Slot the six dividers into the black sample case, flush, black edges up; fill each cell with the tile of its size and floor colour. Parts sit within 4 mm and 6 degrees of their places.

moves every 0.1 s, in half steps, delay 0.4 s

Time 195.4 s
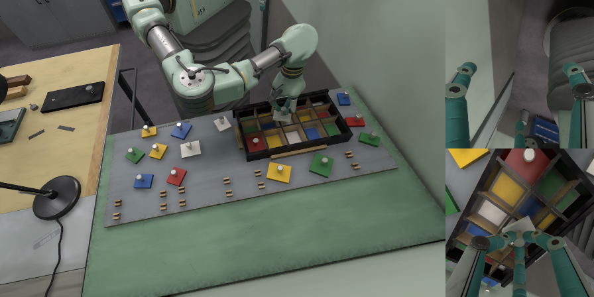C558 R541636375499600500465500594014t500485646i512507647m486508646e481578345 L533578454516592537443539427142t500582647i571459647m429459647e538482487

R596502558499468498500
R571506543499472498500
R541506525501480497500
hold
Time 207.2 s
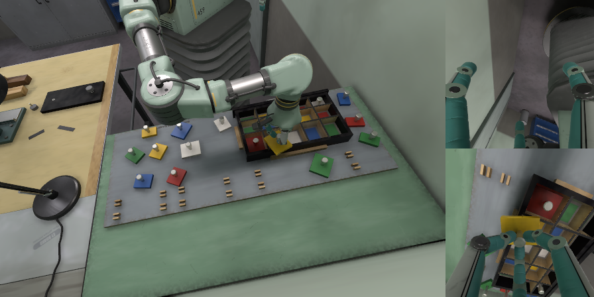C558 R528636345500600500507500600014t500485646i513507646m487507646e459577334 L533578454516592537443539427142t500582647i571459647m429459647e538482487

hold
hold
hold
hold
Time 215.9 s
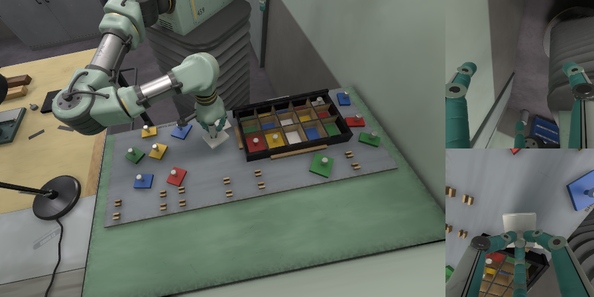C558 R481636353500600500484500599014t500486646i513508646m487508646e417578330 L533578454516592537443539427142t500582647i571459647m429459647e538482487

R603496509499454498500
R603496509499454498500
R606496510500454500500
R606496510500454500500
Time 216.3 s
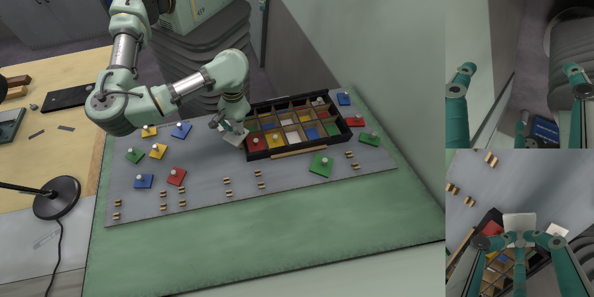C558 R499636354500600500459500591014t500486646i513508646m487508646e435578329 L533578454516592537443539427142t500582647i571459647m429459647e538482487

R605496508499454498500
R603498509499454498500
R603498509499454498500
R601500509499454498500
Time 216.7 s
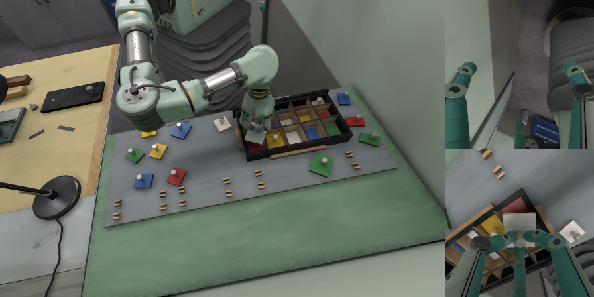C558 R516636355500600500436500577014t500486646i513508646m487508646e453576332 L533578454516592537443539427142t500582647i571459647m429459647e538482487

R588504508499456498500
R567510505499460498500
R539508504499472498500
R517504503499484498500
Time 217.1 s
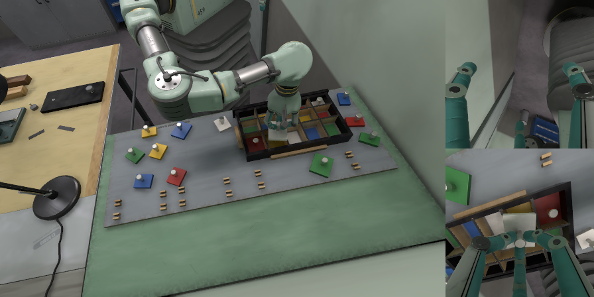C558 R534636355500600500418500557014t500486646i513508646m487508646e469574337 L533578454516592537443539427142t500582647i571459647m429459647e538482487

hold
hold
hold
hold
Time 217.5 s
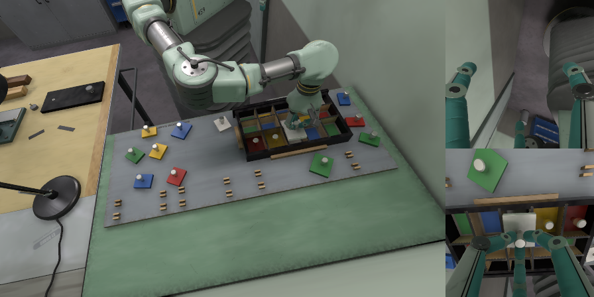C558 R545638356500600500408500538014t500486646i513508646m487508646e476573341 L533578454516592537443539427142t500582647i571459647m429459647e538482487

hold
hold
R499500503500502500500
R501506502498504501500i483492490m517491490
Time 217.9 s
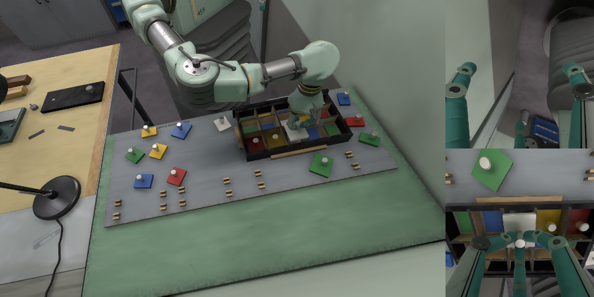C558 R545638356500600500407500537014t500486646i513508646m487508646e476573341 L533578454516592537443539427142t500582647i571459647m429459647e538482487

R501510502
R499512503
R498512501
R498512501
R498512501
R498512501
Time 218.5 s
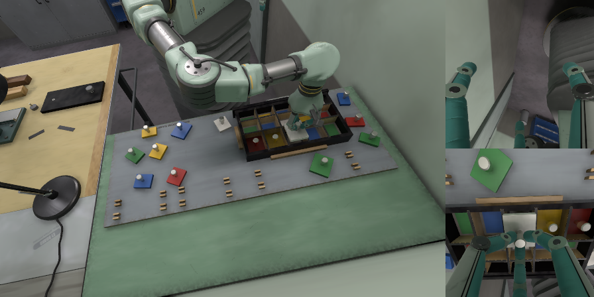C558 R546640356500600499408500538014t500486646i513508646m487508646e477574342 L533578454516592537443539427142t500582647i571459647m429459647e538482487

R498510501
R498510501
R498510501
R498512504
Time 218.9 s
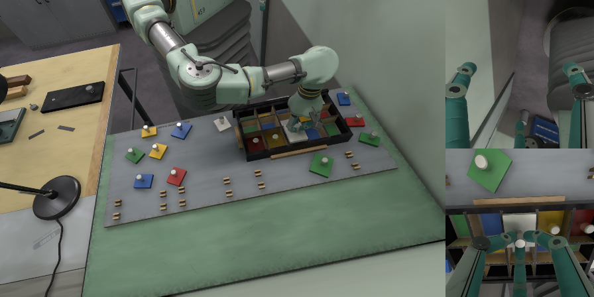C558 R546642356500600499408500538014t500486646i513508646m487508646e477576342 L533578454516592537443539427142t500582647i571459647m429459647e538482487

R498512504
R498512504
R498512501
R498512501
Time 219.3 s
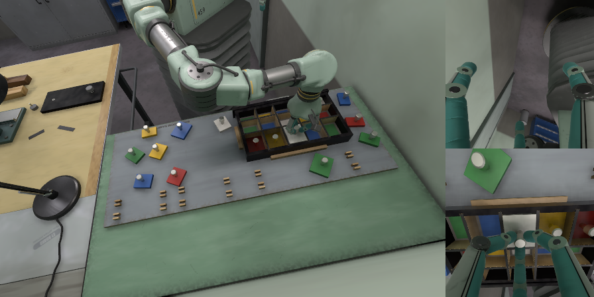C558 R546644356500600499408500538014t500486646i513508646m487508646e477577342 L533578454516592537443539427142t500582647i571459647m429459647e538482487

R498512501
R498512501
R498512501
R498512501
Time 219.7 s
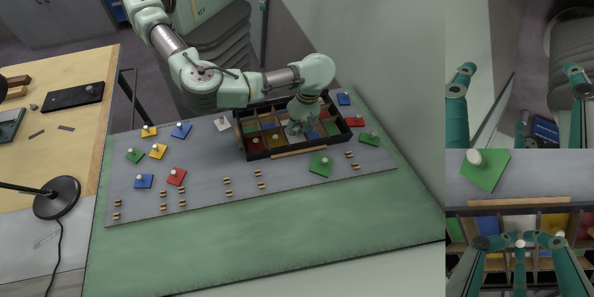C558 R546647356500600499408500538014t500486646i513508646m487508646e477579343 L533578454516592537443539427142t500582647i571459647m429459647e538482487

R498508501
hold
hold
Rt500511495i484492491m516491491
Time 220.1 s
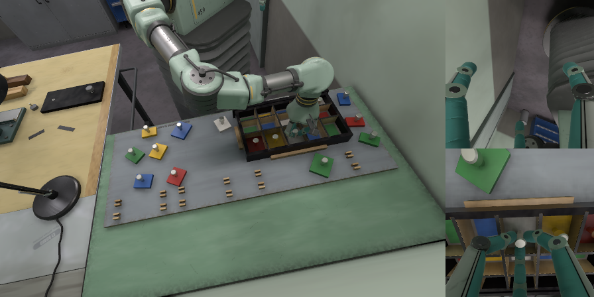C558 R546650356500600499408500538014t500486646i513508646m487508646e477581343 L533578454516592537443539427142t500582647i571459647m429459647e538482487

Rt500505498i492496496m508495496
Rt500499500i500500501m500500501
Rt500499500i501501500m499501500
Rt500498500i502501500m498501500
Rt500497499i503502499m497502499
Rt500496499m497502499
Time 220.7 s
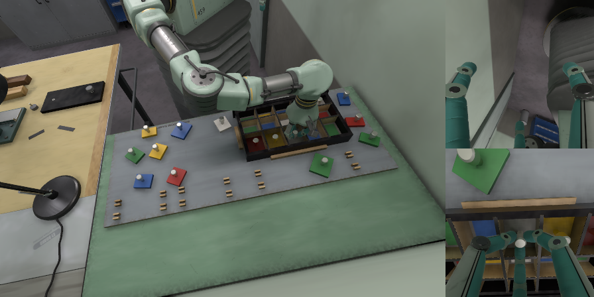C558 R546650356500600499408500538017t500484647i515508647m486509647e477581343 L533578454516592537443539427142t500582647i571459647m429459647e538482487

Rt500497500
Rm498501500
R496482501t500499500i501501500
R489458498500498500500t500498500i501501500
R462446490500492500500t500497500i502502500m498501500
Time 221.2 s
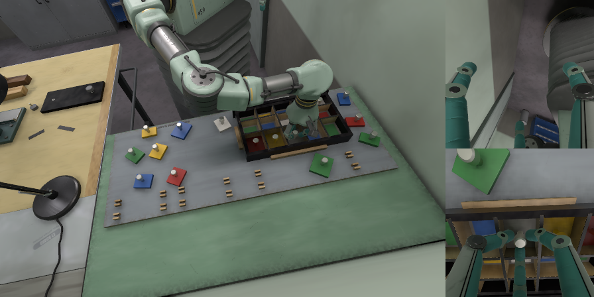C558 R546651356500600499408500538024t500480646i517510646m483511646e477581343 L533578454516592537443539427142t500582647i571459647m429459647e538482487

R422452478500488500500
R389468469500484500500
R370484463500482500500
R366492461501480502500
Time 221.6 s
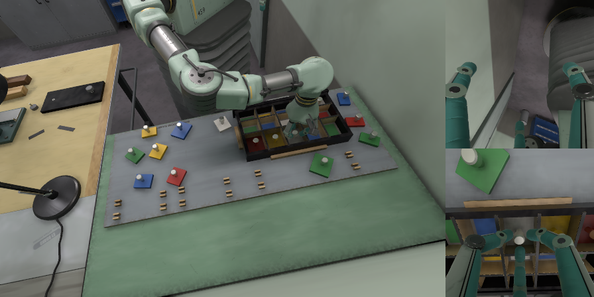C558 R544646355500600499407500537028t500478646i519511646m481511646e475578341 L533578454516592537443539427142t500582647i571459647m429459647e538482487

R366496461501480502500
R366496461501482502500
R366496461501482502500
R365498462501482502500
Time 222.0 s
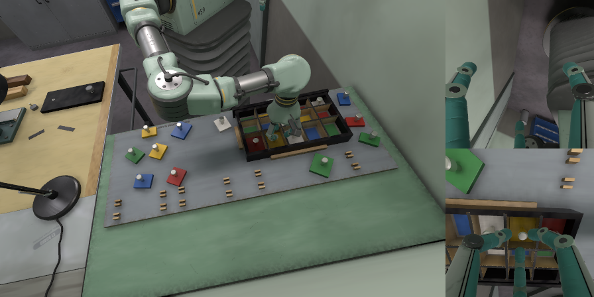C558 R524642349500600499404501528030t500477646i520512646m480512646e456575332 L533578454516592537443539427142t500582647i571459647m429459647e538482487

R366498464501480502500
R366498464500480500500
R367496463500482500500
R366496461500482500500
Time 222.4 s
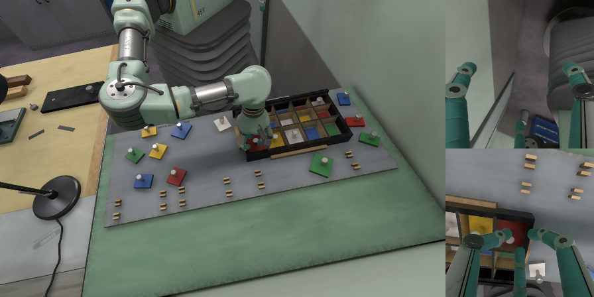C558 R502642343500600499401500517031t500477646i520512646m480512646e434572328 L533578454516592537443539427142t500582647i571459647m429459647e538482487

R366496461501482502500
R366498464501480502500
R367496463500480500500
R369498464500482500500
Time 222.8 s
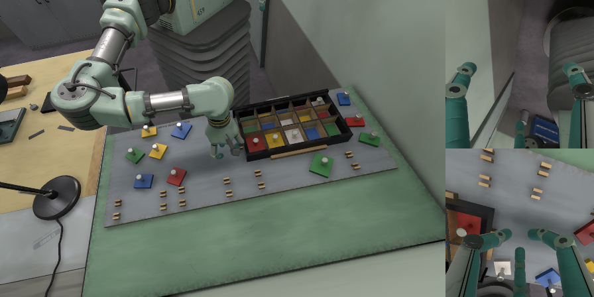C558 R479642336501600499400501506031t500477646i520512646m480512646e410570330 L533578454516592537443539427142t500582647i571459647m429459647e538482487

R371502465498482501500
R389508469499484503500
R415516476499484503500
R447516486
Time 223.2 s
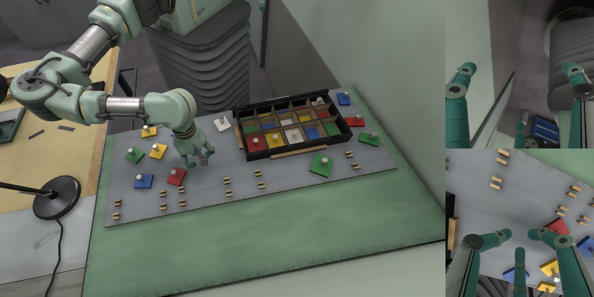C558 R457642329501600500400501494031t500477646i520512646m480512646e388568338 L533578454516592537443539427142t500582647i571459647m429459647e538482487

R474510494500494500500
R490502500
hold
hold
